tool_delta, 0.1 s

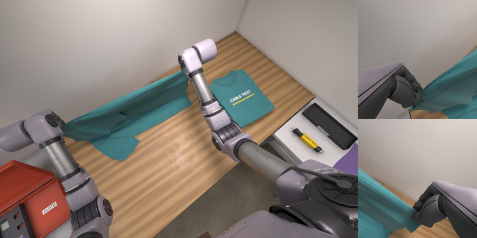R 27 624 507, 0 100 0, -49 0 87, 0, tips 14 36 125, 21 50 125, 5 52 126, -11 47 122, -28 48 109. L -495 624 214, 0 100 0, 49 0 -87, 1, tips 15 -35 125, 21 -51 126, 5 -52 126, -11 -47 122, -28 -49 110. Base. Camera 1694, 0 93 36, 100 0 0

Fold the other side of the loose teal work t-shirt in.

R500496509500500500499t506542477i498478489m500488493r500500500l500500500 L499504509500500500499t506456477i498524488m500513493r500501500l500499500 B500500500
